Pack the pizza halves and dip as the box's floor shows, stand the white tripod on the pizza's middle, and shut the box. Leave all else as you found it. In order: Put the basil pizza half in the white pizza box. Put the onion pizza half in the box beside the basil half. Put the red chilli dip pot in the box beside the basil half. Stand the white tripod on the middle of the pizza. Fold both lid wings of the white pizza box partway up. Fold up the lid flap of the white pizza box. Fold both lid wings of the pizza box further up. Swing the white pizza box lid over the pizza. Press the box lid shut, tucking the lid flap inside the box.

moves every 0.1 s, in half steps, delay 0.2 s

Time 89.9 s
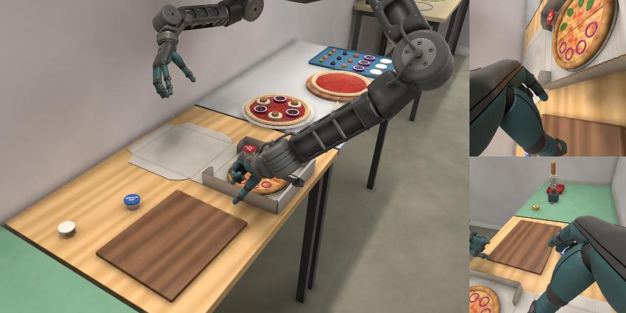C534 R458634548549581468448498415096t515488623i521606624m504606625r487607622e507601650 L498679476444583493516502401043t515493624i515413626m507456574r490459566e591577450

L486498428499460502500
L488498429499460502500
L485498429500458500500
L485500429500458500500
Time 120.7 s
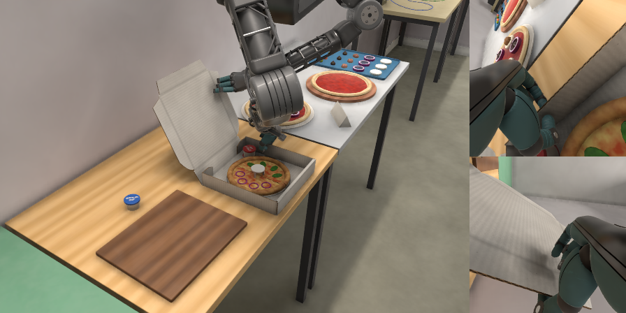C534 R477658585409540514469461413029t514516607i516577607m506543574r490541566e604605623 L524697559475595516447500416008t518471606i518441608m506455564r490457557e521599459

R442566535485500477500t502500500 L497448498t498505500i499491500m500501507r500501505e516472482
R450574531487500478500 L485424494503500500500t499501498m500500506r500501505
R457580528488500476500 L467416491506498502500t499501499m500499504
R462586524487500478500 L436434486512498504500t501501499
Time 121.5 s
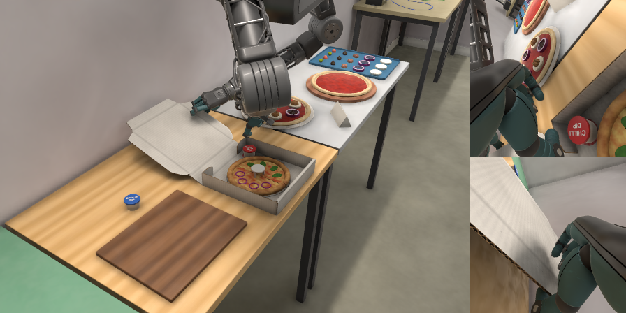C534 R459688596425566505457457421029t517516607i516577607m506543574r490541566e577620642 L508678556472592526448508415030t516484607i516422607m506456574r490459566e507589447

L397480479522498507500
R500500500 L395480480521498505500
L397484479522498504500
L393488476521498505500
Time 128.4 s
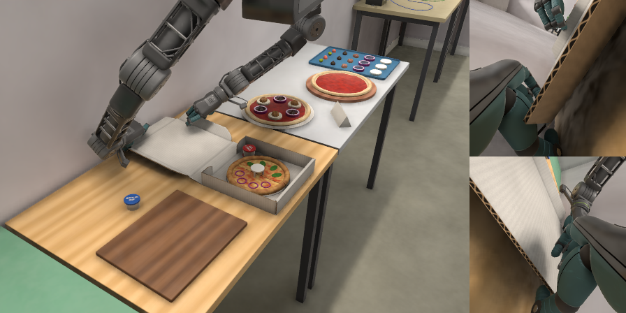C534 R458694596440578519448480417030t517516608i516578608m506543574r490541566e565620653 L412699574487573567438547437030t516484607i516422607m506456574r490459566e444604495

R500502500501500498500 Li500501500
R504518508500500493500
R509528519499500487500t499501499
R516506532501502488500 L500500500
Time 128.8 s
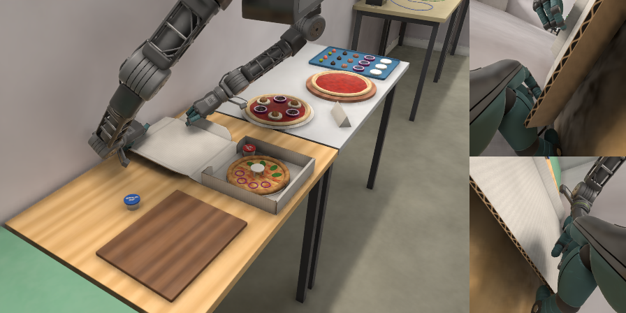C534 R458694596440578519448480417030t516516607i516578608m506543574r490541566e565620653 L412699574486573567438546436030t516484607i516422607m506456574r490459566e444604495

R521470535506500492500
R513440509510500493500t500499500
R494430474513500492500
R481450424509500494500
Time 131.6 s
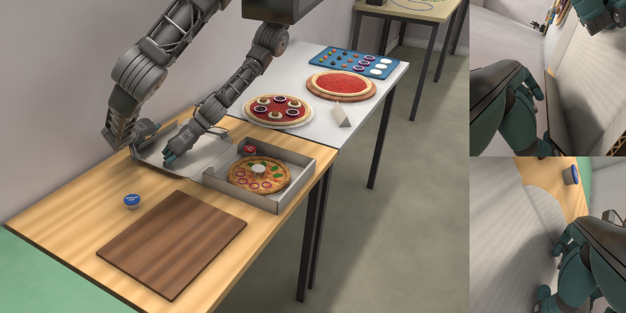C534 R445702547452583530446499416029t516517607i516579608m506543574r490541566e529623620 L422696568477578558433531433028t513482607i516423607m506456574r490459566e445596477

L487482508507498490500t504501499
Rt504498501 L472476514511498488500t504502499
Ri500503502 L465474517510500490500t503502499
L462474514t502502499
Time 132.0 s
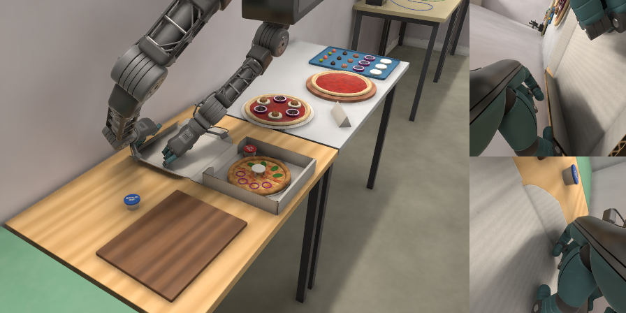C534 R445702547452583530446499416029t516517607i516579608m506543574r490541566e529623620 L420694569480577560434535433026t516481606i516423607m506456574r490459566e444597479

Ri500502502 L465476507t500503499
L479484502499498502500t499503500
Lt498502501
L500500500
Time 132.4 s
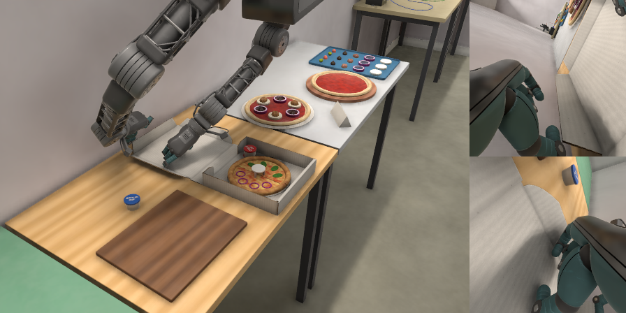C534 R445702547452583530446499416029t516516607i516578608m506543574r490541566e529623620 L414689572483576563436540435027t518482606i516423607m506456574r490459566e442595481

Rt504498500i500502501
hold
R504500508e493500512 L499498494
R504474508e488500531 L496496485497500500500
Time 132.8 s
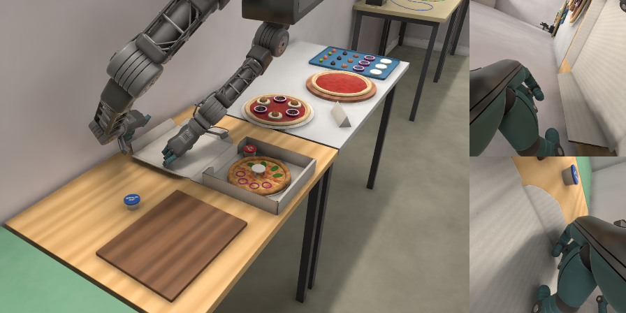C534 R445702547452583530446499416030t516516607i516578608m506543574r490541566e529623620 L413689572482576563436539434029t517484607i516423607m506456574r490459566e442595481

R507448518e495502551 L490494473496500502500
R514428532t498500500i500499499e511502570 L486490462495500504500
R522440561t496501500i500498499 L490492453492496507500
R529466588i500498499 L501494448491492508500
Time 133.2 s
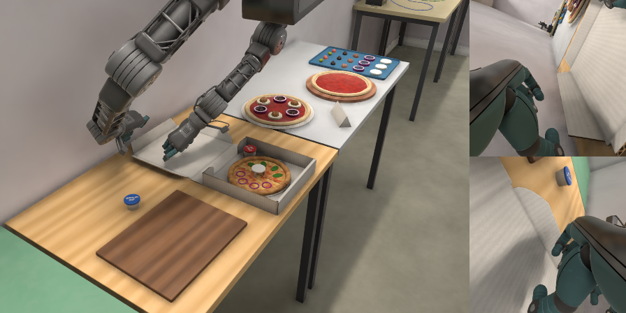C534 R446693550453583530446500416032t520515607i516580609m506543574r490541566e529624629 L411688567481577561435536433029t517484607i516423607m506456574r490459566e442593478

R534490606 L513500448489488509500
R534498612e556490593 L519502450489486509500
R533498611e554482589 L524504453487486511500
R533498611e549476588 L524504453487486511500
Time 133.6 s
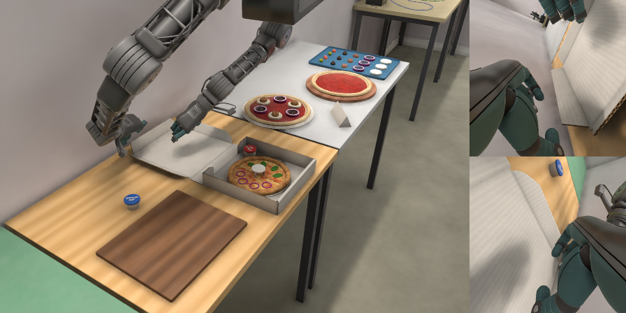C534 R453689569453583530446500416030t516516607i516578608m506543574r490541566e537623647 L412687557472580553438527426029t517484607i516423607m506456574r490459566e445587468

R532498612e545468587 L525508456489486509500
R532500612e545464585 L525516459489486509500
R530510598499500502500e544464569 L526526467491490508500
R525532581495500504500 L524536481494494505500
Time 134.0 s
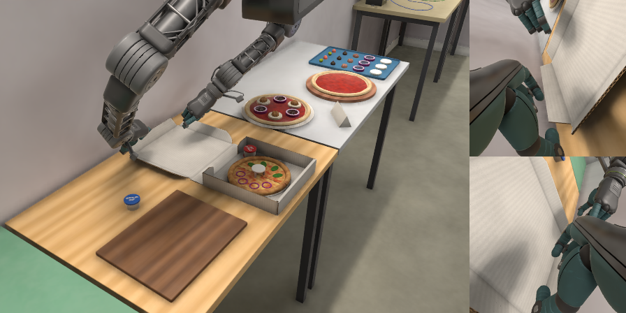C534 R459688591453583530446500416030t516516607i516578608m506543574r490541566e547617665 L417689547462582543444517419029t517484607i516423607m506456574r490459566e450584460

R513552549491500506500 L523542489495498504500
R503568517489500509500 L520546493
R491560486491500506500 L522542494496500502500
R482536464 L518538499496500502500
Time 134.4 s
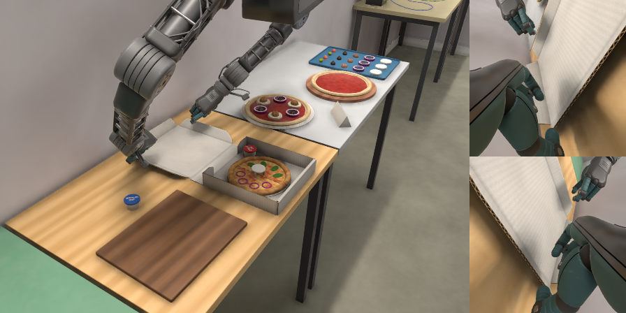C534 R462697603449582526446493416030t516516607i516578608m506543574r490541566e555615668 L421697544458582539446512417029t517484607i516423607m506456574r490459566e453587460

R474510464505500496500 L517526507496500502500
R481504476515500493500 L514514518496500502500
R493506490518500489500 L515504521
R498508496518500489500 L515500521499500502500
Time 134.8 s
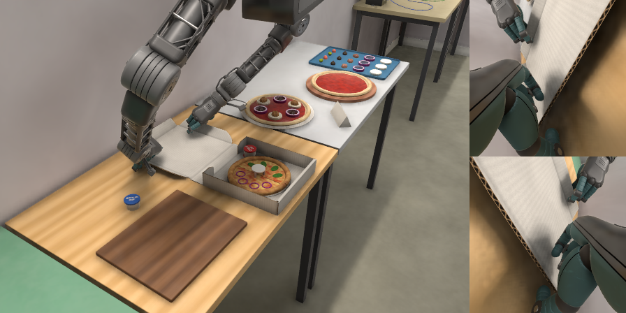C534 R458702597450582528446496416030t516516607i516578608m506543574r490541566e550619661 L425703545457582537446509416029t517484607i516423607m506456574r490459566e455591462

R500508500514500491500 L511496515495500504500
R503508500509500494500t499501499 L507492510489500509500
L502488507481500513500t499500500
R504508501502500497500 L504488508474500516500
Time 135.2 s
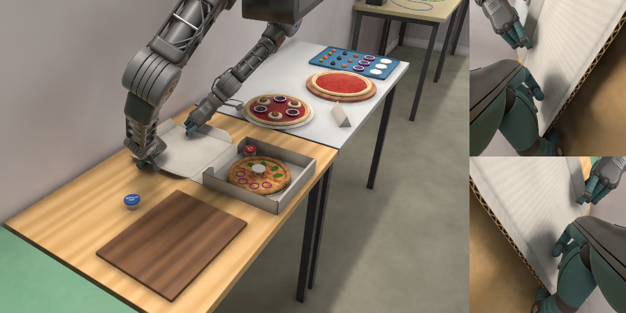C534 R458702596455582535446506416030t517515607i516577606m506543574r490541566e545619661 L427702548454582534446504416030t517484607i516423607m506456574r490459566e454591462

L506486512470500518500
Rt498501499i499502502 L509486514467500521500
L511488518470500520500t497499499e456484530
Ri499503503 L515490523475500517500
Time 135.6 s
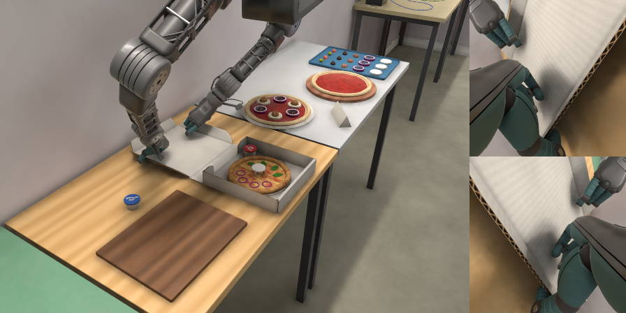C534 R458702596455582535446506416029t517516607i516576606m506543574r490541566e545619661 L427700549444581518447481417031t518485608i516423607m506456574r490459566e447586465

Ri499504503 L520494527484500508500t496498498i500499500
Rt498501499 L524496532t495497498
Ri499505503 L524500535505500496500t495496497
Ri499505504 L526502539514502491500t495496497i500498501
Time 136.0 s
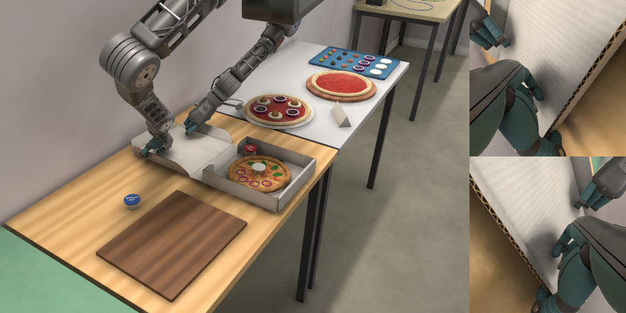C534 R458702596455582535446506416029t517516607i516576606m506543574r490541566e545619661 L429699551438578508449467420032t518486608i516423607m506456574r490459566e443586469

Rt498501499i499506504 L524504535519502487500i500500501
Rt498501499 L522502531519502487500t496495496
R504510501i499507504 L518502526515500489500i500501500
Ri499508504
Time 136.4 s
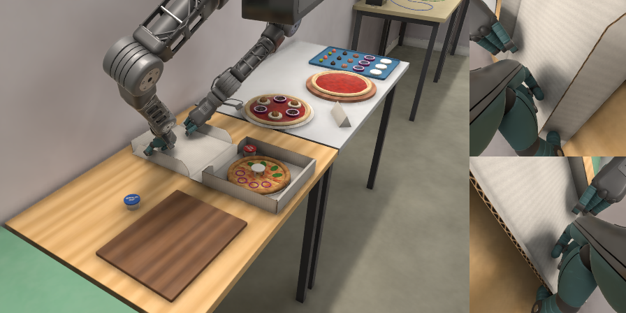C534 R458702596455582535446506416028t516516607i516575607m506543574r490541566e545618661 L432700556443580516447479418032t516487609i516422608m506456574r490459566e446589469

Ri499508504 L508500509500500500500t499496496
Ri499509503 L501498496491502506500
Rt498500500 L495496484483500510500t501499498
Ri499509503 L487496473479500512500t502501499
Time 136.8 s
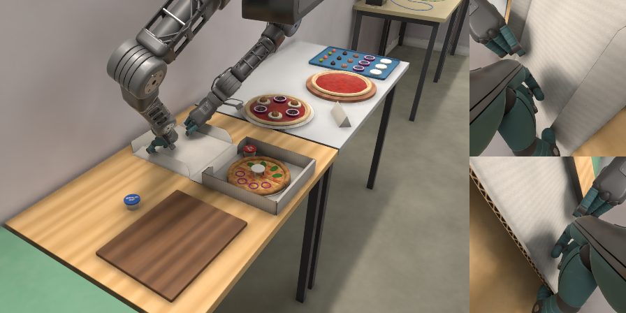C534 R458702596455582535446506416028t516517607i516576607m506543574r490541566e545618661 L433699558443581517447480418026t512480605i516422608m506456574r490459566e445589469

Ri499509503 L483498465t503502500
Rt499500500 L480502463501500498500t503503500
Ri499510503 L482508467515500489500t503504500
L486512472525500483500
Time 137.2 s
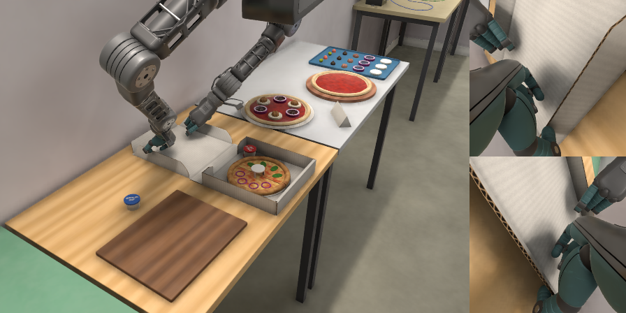C534 R458702596455582535446506416029t515516607i516577607m506543574r490541566e545619661 L429698552439579511448471420026t514481606i516422608m506456574r490459566e443586468

L491512481531500481500t502503500
L495512486533500479500t500502500
L497510490525500483500
Rt500500499i499510503 L497506498513500492500t499501500
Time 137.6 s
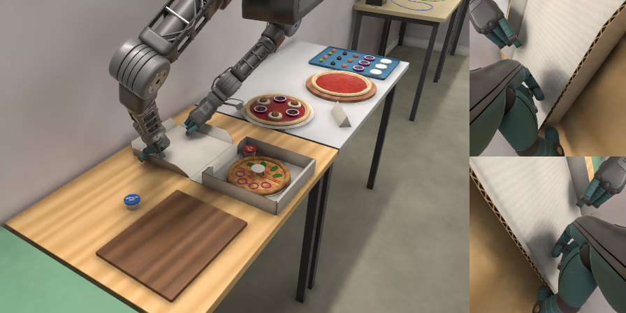C534 R458702597455582535446506416029t515516607i516577607m506543574r490541566e545618661 L428701549450582526446494416029t517483607i516422608m506456574r490459566e452589462

L498502499
Ri499511503
L498498496500500500500
Rt499500500
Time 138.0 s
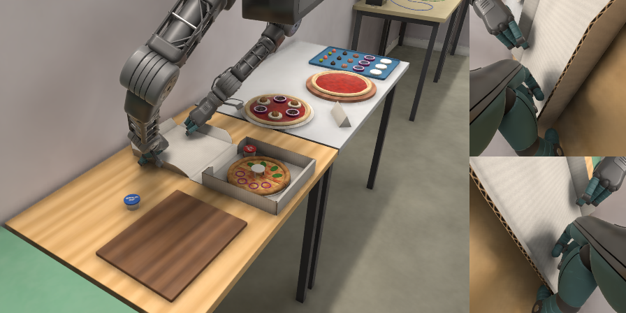C534 R458702597455582535446506416029t516516607i516577607m506543574r490541566e545618661 L428702549453583531446501416029t516484607i516422608m506456574r490459566e454591462

hold
hold
hold
L498500496
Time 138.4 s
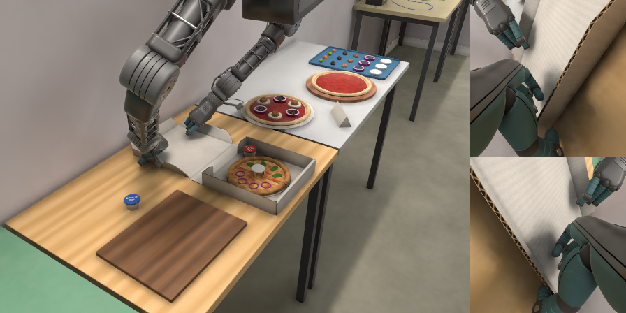C534 R458702597455582535446506416029t516516607i516578607m506543574r490541566e545618661 L428702549453583531446501416029t516484607i516422608m506456574r490459566e454591462

L499500494
hold
Rt500499500i499511504
hold
hold
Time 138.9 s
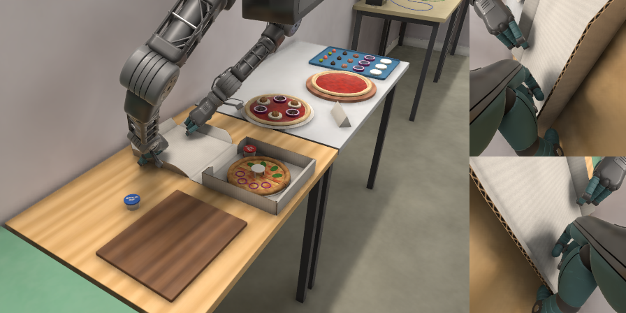C534 R458702597455582535446506416029t516516607i516578607m506543574r490541566e545618661 L428702549453583531446501416029t516484607i516422608m506456574r490459566e454591462

hold
Rt499500499
L502502504508500496500
L506506509510500493500
L508510509501500498500
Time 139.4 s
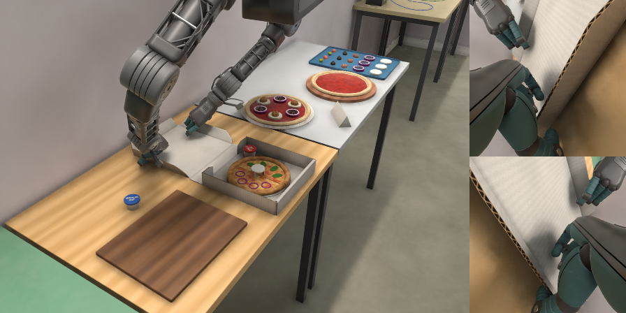C534 R458702597455582535446506416030t516516607i516578607m506543574r490541566e545618662 L428702549453582532446502416029t516484607i516422608m506456574r490459566e454591462

R501510498501500498500t499500499 L505508506490500507500
R501506498495500504500 L504508505483500513500
R503504500490500507500 L502508501483500510500i500499500
R503500502487502508500 L501508498488500506500
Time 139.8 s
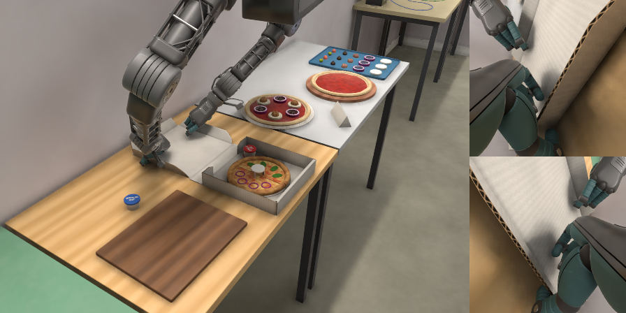C534 R458702596454582533446504416030t516516607i516580608m506543574r490541566e546618662 L429703551452582530446499416029t516484607i516424607m506456574r490459566e454592463

R505494504491502506500t499500499i500505501
R502488501504500498500t500502499i500495500r500500499e486494512 Li499498503
R498486499521500488500t500504499i501488498m500500498r500500498 Li499498503
R492484494531500481500t501507499i502485498m500500497r500500497 Li499497503
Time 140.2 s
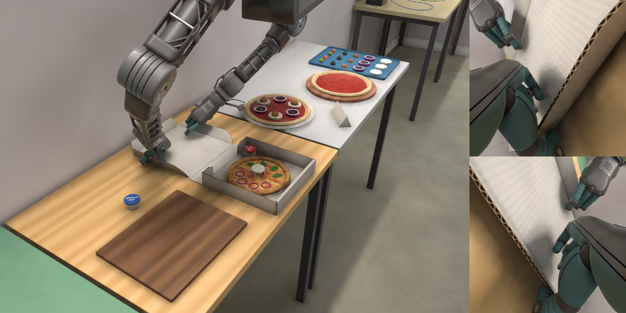C534 R459701597452583529446497416033t516517607i515587611m506543574r490541566e549618662 L429703551450582527446494416029t517484607i516423606m506456574r490459566e452591464

R493486485534500478500t499498500i501496497m500500501r500500501
R489488482533500479500m500500502 Lt498499500i499497504
R486488475529500481500t498496500m500500502 Li499496504
R484490471519500487500
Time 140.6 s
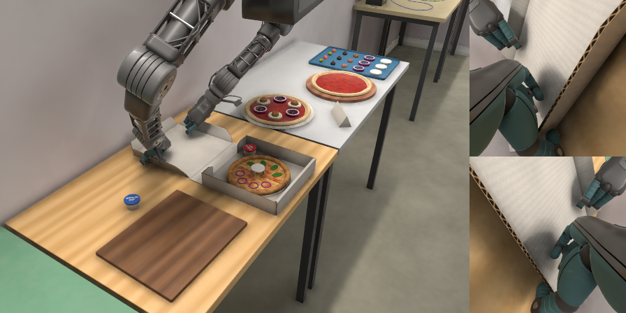C534 R458699596462580547447523418029t517515608i516577608m506543574r490540566e538618660 L429703551450582527446494416030t517485607i516424606m506456574r490459566e452591464

R480492466506500495500t497501498 Lt498499499i499495504
R479498465492500504500
R477498463483500510500t496504497 Li499494505
R482500467479500512500 Lt498499499
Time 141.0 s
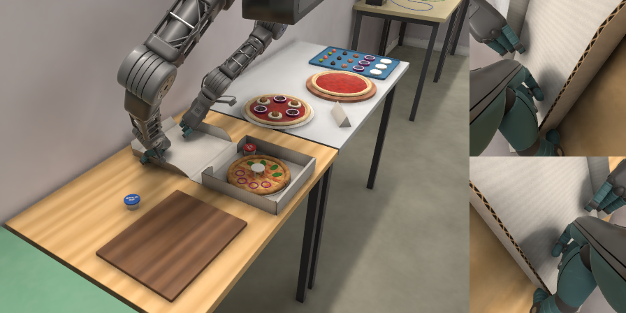C534 R455698592466578552448530420033t518512609i516578607m506543574r490541566e532620655 L429703551450582527446494416029t516484607i516424606m506456574r490459566e452591464

R486500472479500512500t495505496 Li498493505
R491498479t495506496 Li499492504
R493496485
R496494492504500498500t498506496 Li499491504
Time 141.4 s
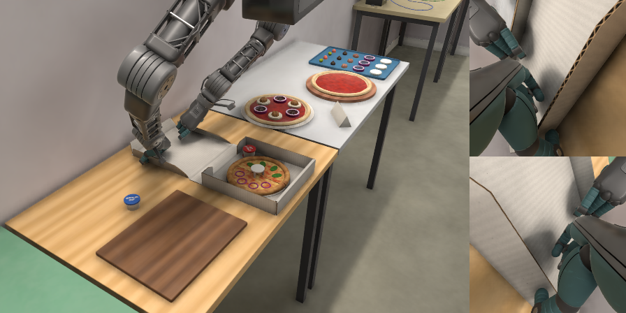C534 R453699588461581543446518417032t515513608i516578607m506543574r490541566e534620654 L429703551450582527446494416029t516484607i516425607m506456574r490459566e452591464

R502494504510500493500 Lt499499499i499491504
R511494513517500490500t501503497 Li499491504
R515494521518500489500t501501498e485494507 Lt499499499i498490504
R520498527
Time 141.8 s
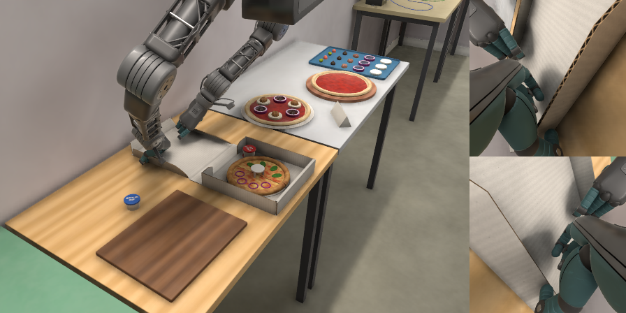C534 R453698589463580548447525419026t513519606i516578607m506543574r490541566e533620654 L429703551450582527446494416029t516484607i516424607m506456574r490459566e452591464

R524500532501500498500t502498499
R525506531488500506500
R518508523482500511500t502496500
R513508517481502513500 Li499491504
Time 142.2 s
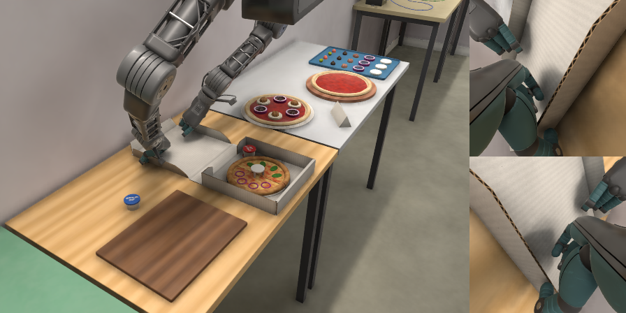C534 R457698594464579549448527419026t515520605i516578607m506543574r490541566e535618659 L428703551450582527446494416029t515483606i516422607m506456574r490459566e452591464

R509506511485502511500t501496500 Lt500501500
R506504509490500507500t500498500
Rt500498500
Rt500499500 Lt501501500
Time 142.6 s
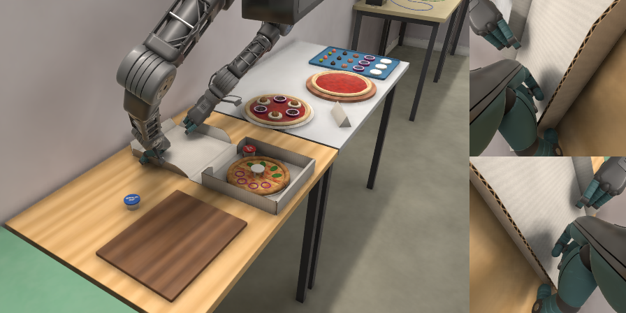C534 R458699596459582541446514417028t516517607i516578607m506543574r490541566e541618662 L428703551450582527446494416029t515483607i516422607m506456574r490459566e452591464

Li499490504
hold
hold
hold
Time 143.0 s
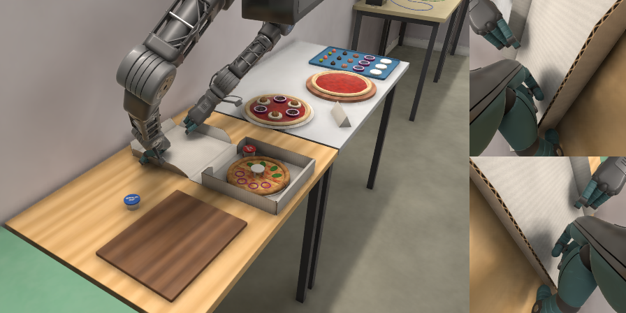C534 R458699596458582540446513417029t516516607i516578607m506543574r490541566e541618663 L428703551450582527446494416030t516484607i516422608m506456574r490459566e452591464

R504500505
hold
R504500505 L505512504
hold
Li499490503
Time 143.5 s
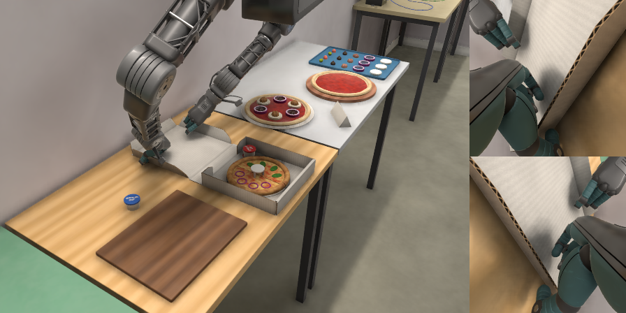C534 R458699596458582540446513417029t516516607i516578607m506543574r490541566e541617663 L428703551450582527446494416030t516484607i516422608m506456574r490459566e452591464

hold
R504486505497500500500t499494508i499509513 L504508501501500498500t499505509i498477514
R507462510493500502500t500490516i499513518 L501502498509500494500t499510515i499478517
R508444516486504505500t498489516 L496488492513498492500t498511515i501483516
R509442521480510507500t499493509 L490476490509498494500t499508509i503488508
R510454520475516504500t502496503 L491450489501496496500t501504503i505501502
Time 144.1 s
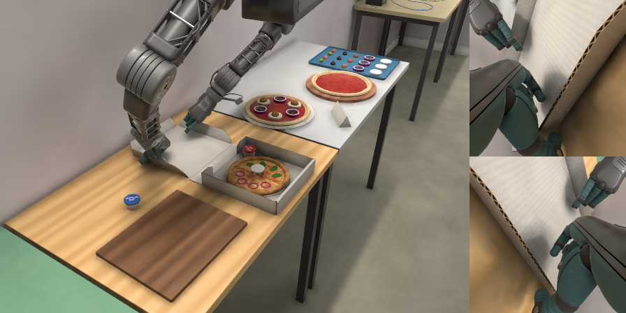C534 R459694597457582537446510416043t516509619i515590623m506543574r490541566e544616667 L428700549453582531445500416042t515491619i513412623m506456574r490459566e454590462

R506472512472520502500t502499500 L484428478492492497500t503501501i501505500
R500488510471524499500t501499500 L481436479493484492500t502501500i499503499
R502498511471526496500t498499500e527498500 L485462487499478482500t499500500i498501499
R505498514471526496500 L492486491506474472500t498500500
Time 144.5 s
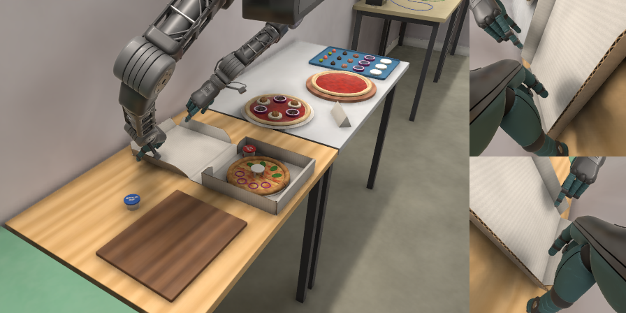C534 R460686600459587527437494423048t517504624i515591625m506543574r490541566e552614670 L426690547454584529449502414049t517497624i517409626m506456574r490459566e451580457

R503498512472524497500t499500500 L489494492510474470500
R503498510472524497500 L490498490510474470500
R503500510471526496500 L492498491508474472500
R502498514471526496500 L489498495508472472500
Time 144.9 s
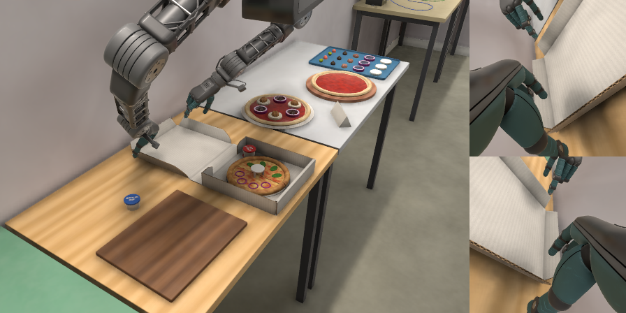C534 R461686602465592516424482437049t515503624i515591625m506543574r490541566e558613670 L424687544465590525466513407049t515497624i515409626m506456574r490459566e450578456

R503498512471526496500 L490498493510472470500
R505498511472526497500 L490498493510474470500
R505500511472526497500 L489498492510474470500
R503500512472524497500 L489498492510472473500
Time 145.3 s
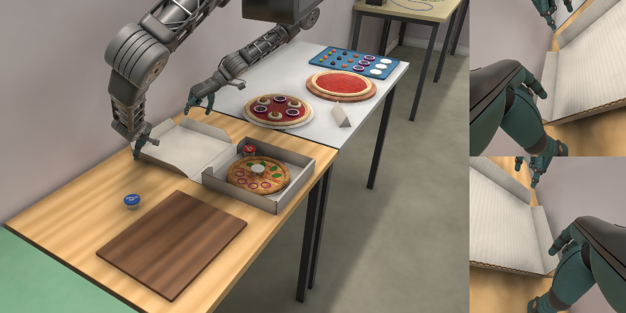C534 R462686604470595502414474457049t515503624i515591625m506543574r490541566e565614667 L423687543480595525488523404049t515497624i515409626m506456574r490459566e450577456

R503500512471524496500 L490500493511472471500
R503498512471526496500 L490500490510474470500
R505500511471526496500 L489498492510474470500
R505500511472526497500 L490498490508472472500
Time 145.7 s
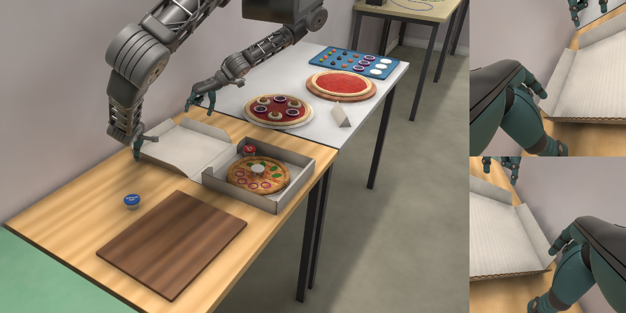C534 R463685606471595488407469478049t515503624i515591625m506543574r490541566e571614663 L421687541494595530511530405049t515497624i515409626m506456574r490459566e451578456

R505500511472526497500 L492500491508472472500
R505500511472526497500 L490500490508474472500
R503500512471526496500 L490500490510474470500
R505500511471524496500 L492500491510474470500
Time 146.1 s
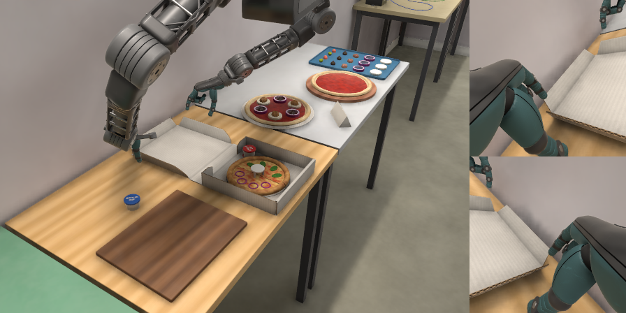C534 R464685607470592475405470501049t515503624i515591625m506543574r490541566e578615656 L420686540508593535535531411049t515497624i515409626m506456574r490459566e451578456

R506500512472524497500 L493500490510472470500
R505500511472526497500 L490500490508472472500
R505500511472526497500 L491500489508472472500
R505500511471526496500 L490500490508474472500
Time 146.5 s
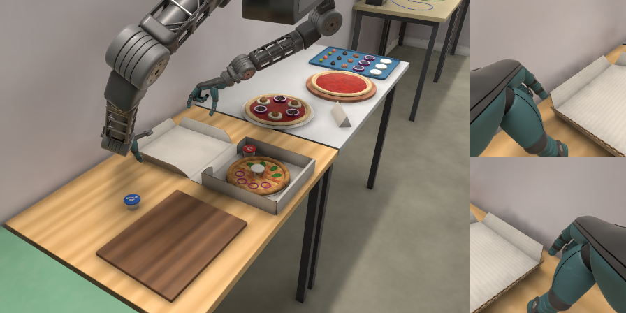C534 R464685610467586462406474523049t515503624i515591625m506543574r490541566e583615650 L419686538519588544556527422049t515497624i515409626m506456574r490459566e451578456

R505500511472526494500 L492500491510474470500
R505500511472526494500 L492500491510474470500
R506500509472526497500 L493502490508472472500
R506502509472526497500 L493502490508472472500
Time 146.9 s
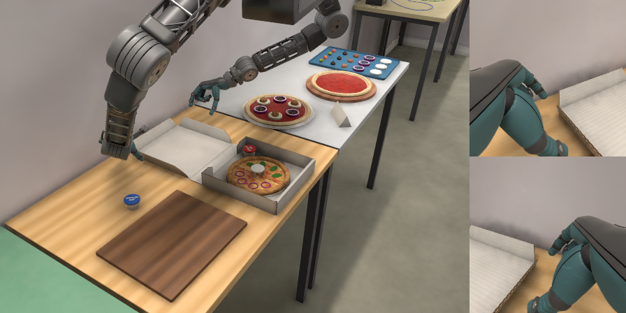C534 R465685611462579452412484544049t515503624i515591625m506543574r490541566e586615644 L417686537528580553574517435049t515497624i515409626m506456574r490459566e451579456

R506506509472526497500 L493506490510474470500
R502518507472524497500 L495516494510474470500
R502534501472524497500 L497530498510474473500
R498548496478518496500 L503546502508480479500
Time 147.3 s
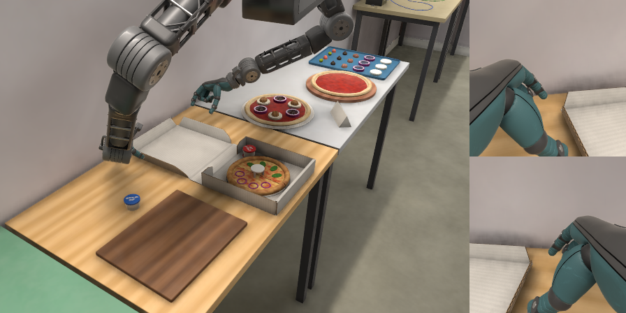C534 R466685613455571445419495559049t515503624i515591625m506543574r490541566e588615638 L416686535532571562586506449049t515497624i515409626m506456574r490459566e451579456

R496554492 L505556506504488488500
R493542492 L505546511
R496522495 L504526508
hold
